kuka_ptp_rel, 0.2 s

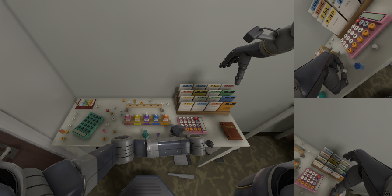R joints 68 92 -50 96 80 -96 24, 484 -343 434, 0 0 -100, 100 0 0, 96, tips 15 -12 123, 21 106 124, 4 106 125, -13 107 122, -28 104 102. L joints -38 44 -58 61 -3 -93 77, 378 -182 36, 1 21 -98, -100 7 0, 2, tips 18 -33 106, 19 -57 108, 6 -44 69, -10 -40 62, -21 -40 55. Torso joints 634. Base. Head 0 48. Camera 112 -3 694, 67 0 -74, 0 -100 0

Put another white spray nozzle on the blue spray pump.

R: PTP_REL {A1 0.08, A2 -0.17, A3 -0.07, A4 0.11, A5 -0.08, A6 0.08, A7 -0.03}
L: PTP_REL {A1 5.95, A2 -0.58, A3 -3.04, A4 7.66, A5 0.83, A6 1.20, A7 -8.01}
L: GRIP(0.0)
L: SET_middle({middle_x 0.0, middle_y 0.0, middle_z -1.7})
L: SET_ring({ring_x 0.0, ring_y 0.1, ring_z -1.3})
L: SET_little({little_x -0.1, little_y -1.0, little_z -0.7})
SET_torso({t1 1.0})
